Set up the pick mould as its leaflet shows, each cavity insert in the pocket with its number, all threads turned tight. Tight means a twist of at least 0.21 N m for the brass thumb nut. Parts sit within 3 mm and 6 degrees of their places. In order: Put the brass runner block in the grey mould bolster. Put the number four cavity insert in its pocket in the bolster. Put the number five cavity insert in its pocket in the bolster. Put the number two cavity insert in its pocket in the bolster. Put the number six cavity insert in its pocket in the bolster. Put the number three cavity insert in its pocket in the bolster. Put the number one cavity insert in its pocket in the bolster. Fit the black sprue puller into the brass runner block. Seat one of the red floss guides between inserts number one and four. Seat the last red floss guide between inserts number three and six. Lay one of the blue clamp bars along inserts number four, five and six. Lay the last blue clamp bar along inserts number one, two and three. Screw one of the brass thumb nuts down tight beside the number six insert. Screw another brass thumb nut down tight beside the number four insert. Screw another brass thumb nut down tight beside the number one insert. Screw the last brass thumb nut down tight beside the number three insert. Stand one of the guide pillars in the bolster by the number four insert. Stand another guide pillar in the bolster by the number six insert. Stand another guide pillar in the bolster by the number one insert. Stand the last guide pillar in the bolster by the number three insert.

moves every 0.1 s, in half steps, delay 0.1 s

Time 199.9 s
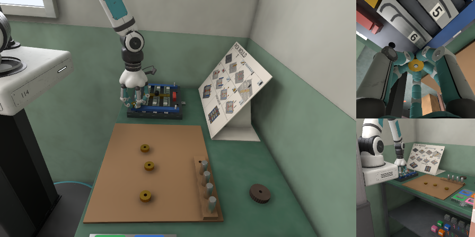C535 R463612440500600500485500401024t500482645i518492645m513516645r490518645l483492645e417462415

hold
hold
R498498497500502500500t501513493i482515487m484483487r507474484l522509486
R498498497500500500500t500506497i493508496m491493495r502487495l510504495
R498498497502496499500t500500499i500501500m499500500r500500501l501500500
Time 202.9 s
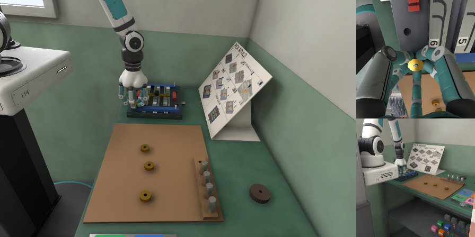C535 R463612440500600500553500415024t500480646i517490645m515513645r491518645l481498646e417462415

R499494498502526499500i480515485r507477486l526497484
R499494498500518500500i480517485m477487485r506476486l528494484
R499494498500514500500
R499498498500500500500t500517490i481519485m475489485r505475486l528491484
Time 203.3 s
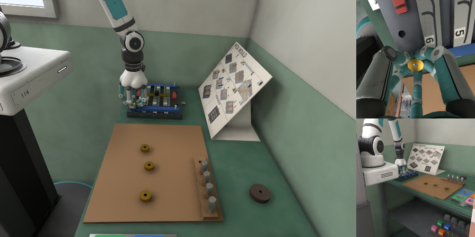C535 R463612440499600500538501408023t500481645i516489645m516511645r493518645l481500645e417462415

Ri482520485m475490485r504474485l529490483
hold
Ri482521485m474491485r504474485l530489483
Ri483522485r504474485l530488482
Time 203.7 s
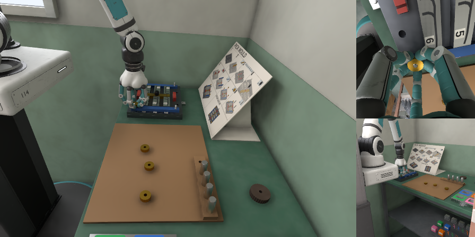C535 R463612440499600500541501409023t500481645i516490645m515512645r492518645l480498645e417462415

Ri482520485m475490485r505475485l530490483
Rt500508496i490507494m489493494r504489494l515498493
R496498498t500500499i499498500m501499500r501500500l500502500
Rt500499500i500498500m501500500r501501500
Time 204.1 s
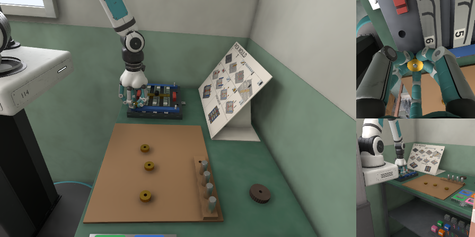C535 R463612440499600500541501409024t500480646i517491645m515512645r491518645l480497646e417462415

Rm500501500l500501500
Rt500500499i500500499m500501499r499500499l500500499
Rt500499499i501499499m500501499r499500499l499499499
Rt500497499i503499499m501503499r497502499l497498499
Rt500497500m501503500
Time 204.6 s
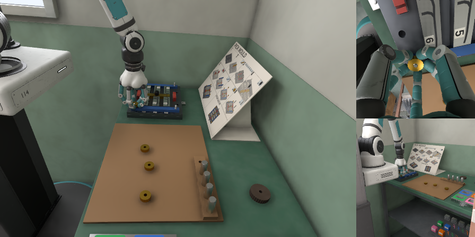C535 R463612440499600500539501408028t500478645i519489645m517514645r491520645l478498646e417462415

Rr499501500l498499500
Rt500499501i502501501m500503501r498500501l498498501
Rt500498501i503502501m499504501r497500501l499497501
Ri503502502m498504502r497500502l499497501
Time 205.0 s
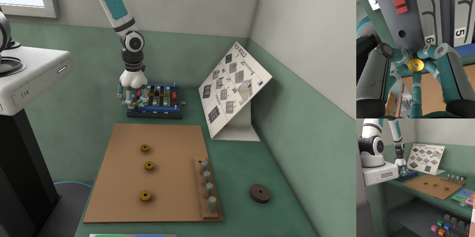C535 R463612440499600500539501408034t500475646i522489645m518517645r488521645l475495646e417462415

Rl499497501
Rt500499501i502501501m499502501r498501501
hold
R499494498500494500500m500501500
R499490498500486500500
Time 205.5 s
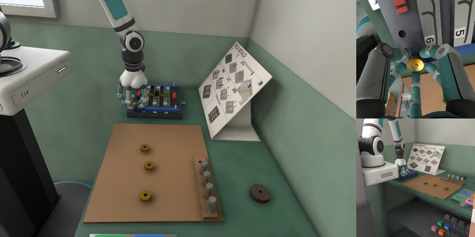C535 R463612440499600500539501408037t500473647i525491647m516521647r485522646l475492647e417462415

R499482498502468499500
R499472498502448499500
R496472498499434498500
R496478498499424498500
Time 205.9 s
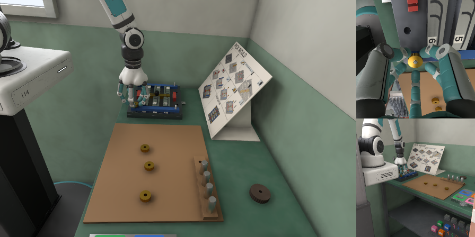C535 R463609440500600501560501420038t500473647i525491647m516521647r484522647l474492647e414460414

R499486498500420500500
R500492497500418500500
R503498483500418500500
R509498464500418500500
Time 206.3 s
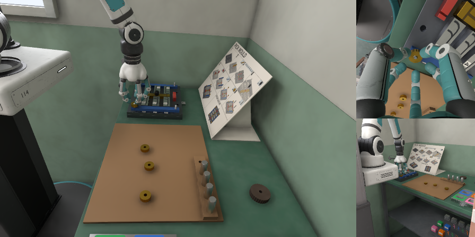C535 R463605440500600500594500467038t500473647i525491647m516521647r484522647l474492647e412459413

R516498442500420500500
R520498425500424500500
R524500412500426500500
R528500404499426498500
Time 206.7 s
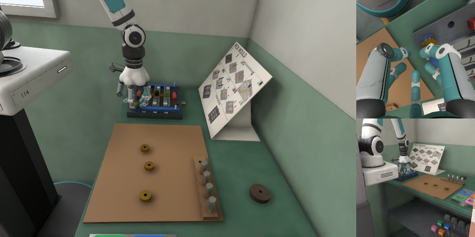C535 R467605428500600501597500526038t500473647i525491647m516521647r484522647l474492647e413458408

R529498402499426498500
R529498399499426498500
R529500399499426498500
R529504399497424500500
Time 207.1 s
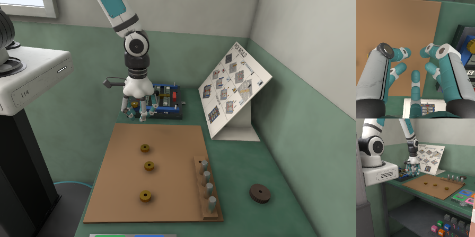C535 R473605407500600501569499573038t500473647i525491647m516522647r484522647l474492647e416459399

R528510404497426500500
R522520423499436498500
R515526445499452498500
R507522468497472500500
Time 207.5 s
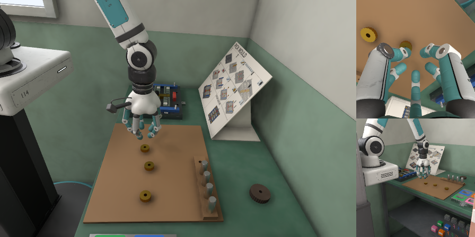C535 R479608388500600501523499597038t500473647i525491647m516522647r484522647l474492647e422461391

R501514487498488501500
R499506498
hold
hold
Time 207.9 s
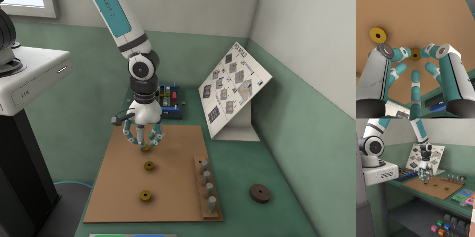C535 R481612384499600500509500600038t500473647i525491647m516522647r484522647l474492647e425464389

R498504497t500499500i501500500m500501500r499501500l499499500
R498508497500502497500t500498500i502500500m501502500l498499500
R498516497r499501500
R498522497499500498500
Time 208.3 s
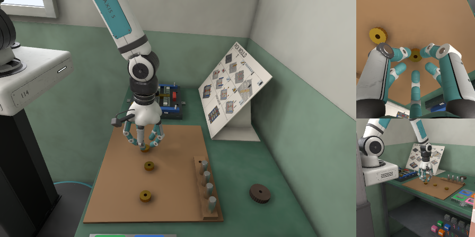C535 R481613384500600500510500600040t500472647i526491647m516522647r484523646l474491647e426464389

R499526498
R499526498
R499518498
R497510500
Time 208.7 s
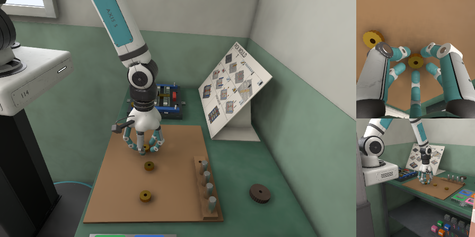C535 R481619383501600500510500600042t500471647i527491647m517523647r483523647l473491647e430467388

R497504500
hold
hold
Rt500504500i497501500m498497500r502497500l504501500
Rt500508500i493502500m496494500r504494500l507502500
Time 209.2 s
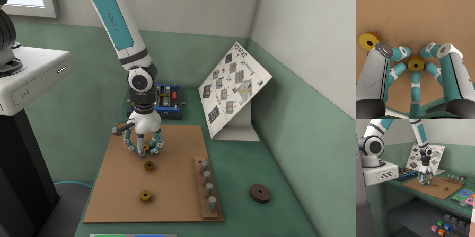C535 R481620383501600500510500600042t500471647i527491647m517523647r483523647l473491647e431468388

Rt500506500i490503500m494492500r506492500l507502500
Rt500506500i495502500m497496500r503496500l505502500
Rt500505500i495501500m497496500r503496500l505502500
Rt500507497i490503495m494492495r506492495l510503495
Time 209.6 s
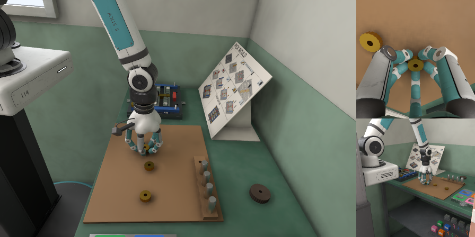C535 R481620383501600500510500600028t500478647i520493647m513518647r487518647l479493647e431468388

Rt500513492i481506488m488484488r512483488l519506488
Rt500514491i480507486m487483486r513482486l520506487
Rt500512493i483507489m490485490r511485489l517506490
Rt500514492i481508488m489483488r512483487l519508488
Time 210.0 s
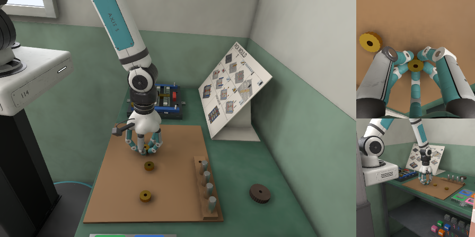C535 R481620383501600500510500600024t500481646i519493646m511516646r488516646l481493646e431468388

Rt500516490i478509485m487480485r514480484l522509485
Rt500517490i476509484m486480484r515479484l523509484
Rm485479484r515479484l524509484
R499494498t500517490r515478483
